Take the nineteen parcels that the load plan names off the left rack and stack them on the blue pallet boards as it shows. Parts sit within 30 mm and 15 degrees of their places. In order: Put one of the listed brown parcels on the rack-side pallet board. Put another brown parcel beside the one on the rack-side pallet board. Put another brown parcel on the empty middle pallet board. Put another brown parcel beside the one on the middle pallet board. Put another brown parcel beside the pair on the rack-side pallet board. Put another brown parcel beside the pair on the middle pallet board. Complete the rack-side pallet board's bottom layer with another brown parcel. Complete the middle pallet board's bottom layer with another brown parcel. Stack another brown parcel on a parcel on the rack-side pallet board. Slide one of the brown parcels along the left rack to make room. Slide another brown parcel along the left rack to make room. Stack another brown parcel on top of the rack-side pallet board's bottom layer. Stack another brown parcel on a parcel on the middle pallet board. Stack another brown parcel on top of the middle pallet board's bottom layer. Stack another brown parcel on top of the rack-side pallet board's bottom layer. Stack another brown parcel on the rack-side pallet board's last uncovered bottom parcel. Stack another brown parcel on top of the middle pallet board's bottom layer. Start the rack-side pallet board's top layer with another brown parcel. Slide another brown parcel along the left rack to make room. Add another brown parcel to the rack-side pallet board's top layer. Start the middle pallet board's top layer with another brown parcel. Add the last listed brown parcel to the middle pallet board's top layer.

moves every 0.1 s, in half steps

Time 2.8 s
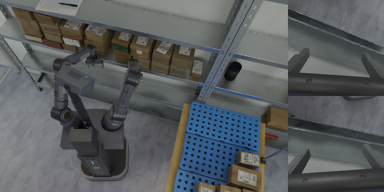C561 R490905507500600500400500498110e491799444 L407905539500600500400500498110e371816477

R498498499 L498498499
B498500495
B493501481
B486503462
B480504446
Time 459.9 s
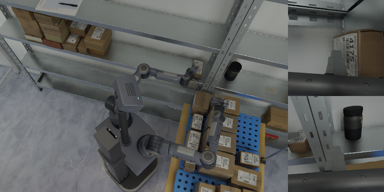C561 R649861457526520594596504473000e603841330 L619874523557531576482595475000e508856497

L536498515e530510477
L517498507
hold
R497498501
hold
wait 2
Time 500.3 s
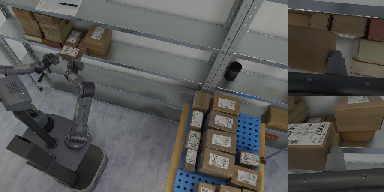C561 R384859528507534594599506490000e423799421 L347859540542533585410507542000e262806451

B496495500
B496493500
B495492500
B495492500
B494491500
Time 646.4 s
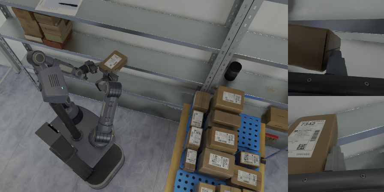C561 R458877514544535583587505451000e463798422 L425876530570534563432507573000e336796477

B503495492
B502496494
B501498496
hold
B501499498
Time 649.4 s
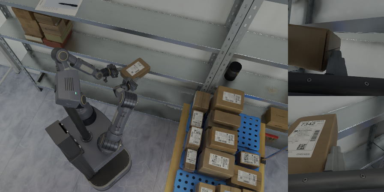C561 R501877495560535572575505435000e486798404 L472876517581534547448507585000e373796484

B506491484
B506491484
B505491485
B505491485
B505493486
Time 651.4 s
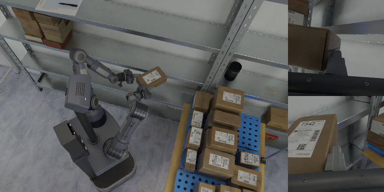C561 R529877475570535562565505424000e501798388 L504876502588534534461507592000e402796483

B506491484
B505491485
B505492485
B505493487
B504494489
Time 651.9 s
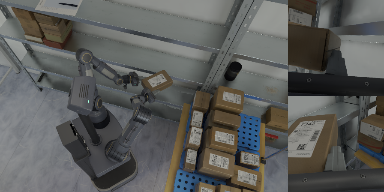C561 R539877467574535558560505420000e506798382 L515876495589534529467507594000e412796482

B503496492
B502497494
hold
B500499498
B501499497
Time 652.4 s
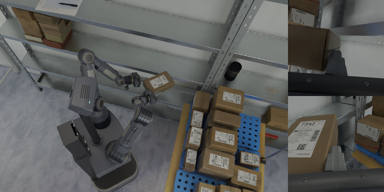C561 R541877465575535557559505419000e507798379 L518876493590534528468507595000e415796482

B502497495
B503496493
B503494491
B504493488
B505492486
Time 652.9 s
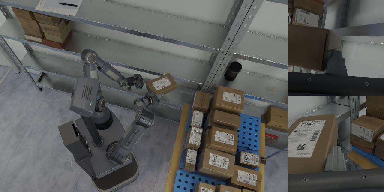C561 R546877460576535555557505418000e509798376 L523876489591534525471507595000e420796481

B506492485
B506492485
B506491484
B505491483
B505491485
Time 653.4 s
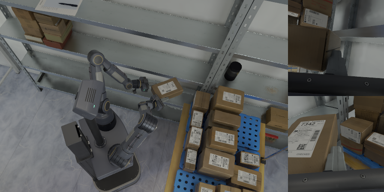C561 R556877450579535550552505415000e513798369 L535876480592534520477507597000e430796479

B505492486
B505493487
B504494488
B503495491
B502496494
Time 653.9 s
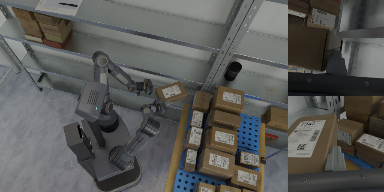C561 R562877443581535547548505413000e516798363 L542876474593534516481507598000e438796477

B502497496
hold
B501499498
B501498496
B502497493
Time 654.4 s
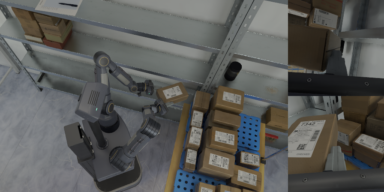C561 R563877441582535546547505412000e517798362 L544876472593534515482507598000e440796476

B503495491
B504494488
B505492487
B506492485
B506491485
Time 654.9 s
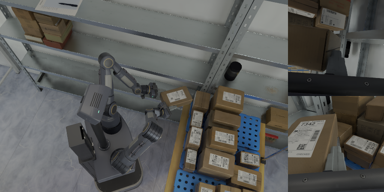C561 R570877433584535542543505410000e520798356 L552876465593534510486507599000e448796474

B505491484
B505491484
B506491484
B506492485
B505492487
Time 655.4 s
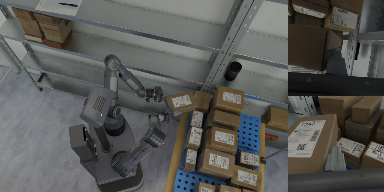C561 R577877423586535537538505408000e523798349 L561876455594534505492507599000e458796470

B504494488
B503494490
B502496493
B502497496
B501499497
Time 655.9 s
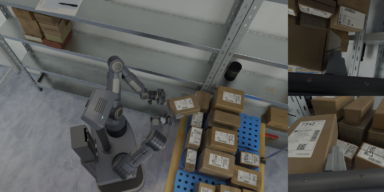C561 R580877417587535535535505407000e524798344 L565876450594534503495507600000e463796468

B502498496
B503495491
B505492485
B507489480
B508487478
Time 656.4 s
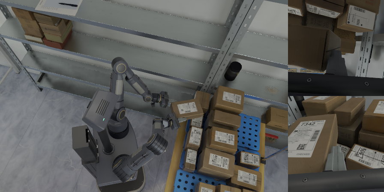C561 R585877408589535531531505405000e526798339 L572876442594534498499507600000e469796465

B508487477
B507489479
B506491484
B504494490
hold
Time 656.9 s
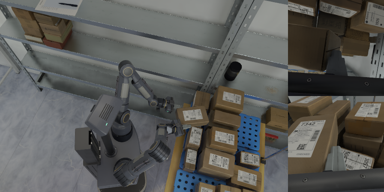C561 R592877396590535526526505403000e528798330 L580876431594534493505507600000e480796459

hold
hold
hold
hold
R488472518 L506474463
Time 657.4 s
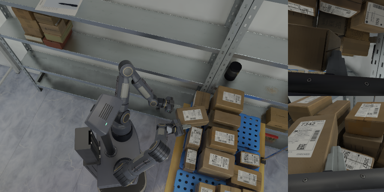C561 R591877397590535526526505403000e528798330 L580876431594534493505507600000e480796459

R492448509 L511452456
R498422496 L517424444
R503414485 L524416434499510497500
R513428463504498498500 L537430414499514497500
R521458444504502498500 L548460395499518497500
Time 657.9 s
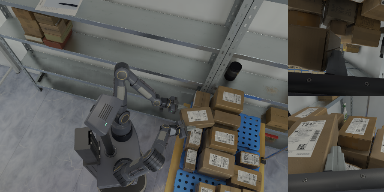C561 R596861386591534524523506403000e521791317 L586861421593534490508507599000e474790449

R529482433503506499500 L559484383499520497500
R532490425503506499500 L561492375499522497500
R530494421501506498500 L559492371499524497500
R529494423501506498500 L557492371499524497500
R531492422501508498500 L557494371499522497500e597530482
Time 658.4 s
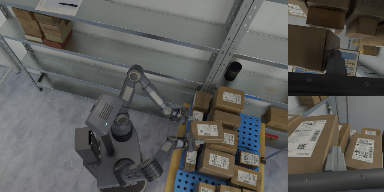C561 R606860363593534514513506401000e517790305 L600860399592534480519507598000e494794449

R533494423503508499500 L558494370498522499500
R534494422503508499500 L556494369498522499500
R534494422501508498500 L554494368498524499500
R535494424501508498500 L552494371498524496500
R536494426501508498500 L552494371497522498500
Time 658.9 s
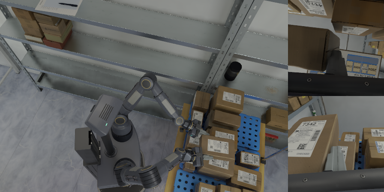C561 R618860335594534501498506400000e515790297 L617860371588534467533507594000e514801439

R536496430501506498500 L550496374498522499500
R534504436501506498500 L544504380498520499500e568540443
R525528464501502498500 L531528409498516499500e566552468
R517554497 L516554441497512498500e563562492
R511570520 L508572464e558570508
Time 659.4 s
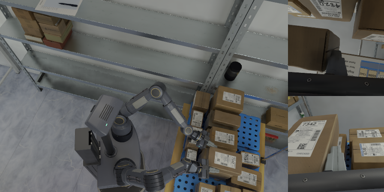C561 R625866319594534493491506401000e520793293 L628866355585534460540506591000e529810429

R507574529e563536514 L504576473e554574513
R504564529 L498564474e543564512
R500546529 L494546474e532550507
R497530529 L492530473e522536503
R495520528503494499500 L489520473e519530501
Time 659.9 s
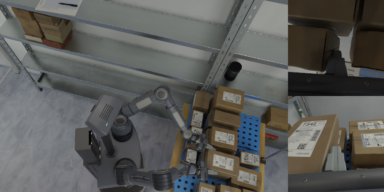C561 R627881319594534493491506401000e531801295 L630881355585534460541506591000e538823432

R495512528 L491510474e514522500
R495508528 L489508473e511518498
Le509514497
hold
hold
L491500474499508502500
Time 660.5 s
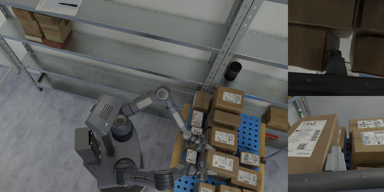C561 R627884319594533493490506401000e533802295 L630884355585533460541506591000e539825433

hold
hold
R495496521 L492498483
R495496511 L496498492
R496494502 L499498502
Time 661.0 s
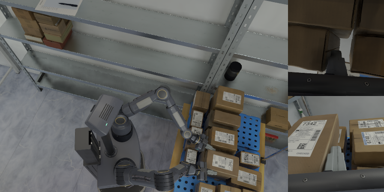C561 R627884319594533494491506401000e533802294 L630884355585533458542506590000e539825434

R496494495 L498498511
R496494495 L471492521
L438486528
L419480527
L419480527e461470539
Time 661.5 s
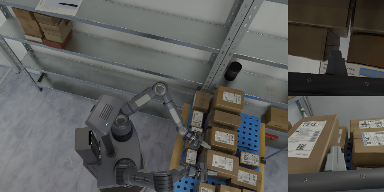C561 R627883318594534496493507400000e532802293 L622882359584533457544507590000e534821441

R500496507 L435480521e465474530
R505494518 L454480514e472478520
R505494525 L464478510
R507494529 L464478510
R505494528 L463478511
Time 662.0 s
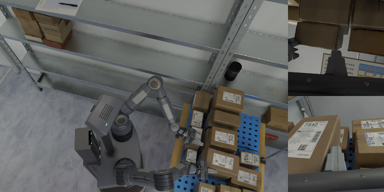C561 R628883321594534496493507400000e533802295 L608876364584533457544507590000e526814446

R505494525 L466480511
R498496511 L475486507
R488496497
R460492499 L494498501
R430488510 L492498502
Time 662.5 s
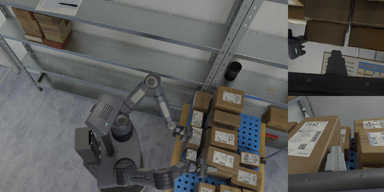C561 R626882324594534496493507400000e532801296 L603874365584533457544507590000e522811447

R413484521 L489498502
R410484521 L489496502
R414480519 L489492502
R419470515 L488484504500498500500
R427452508 L485470504
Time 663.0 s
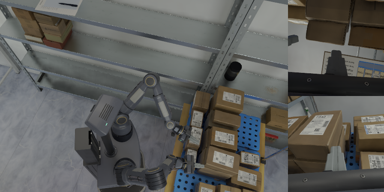C561 R604877329594534496494507400000e521793295 L601873366584533457543507590000e520809448

R434438504 L482456505501498498500
R440432500 L481448504501496498500
R444436500 L482452505
R462456498 L489468502
R486484500
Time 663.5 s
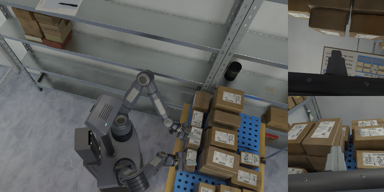C561 R591863329594533496494507400000e500787289 L597862367585533459541506591000e510800445

hold
hold
hold
hold
R497496501 L496498502
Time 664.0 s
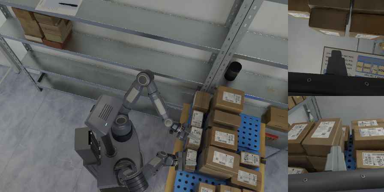C561 R590862329594534496493507400000e499787289 L597862367585533459541506591000e510800445

R496496502 L495500504
hold
R497498501 L497498501
hold
hold
R485482504500500500540 L483482503499500497540
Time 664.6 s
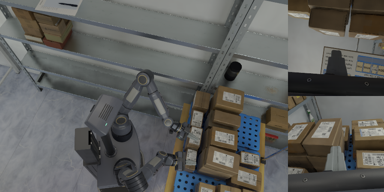C561 R590862329594534496493507400000e499787289 L597862367585533459542506591000e510800446

R467462509 L467462509
R447438514 L447438514500500500500
R435426516 L435424516
R441432515 L442432514
R456448511 L456448511
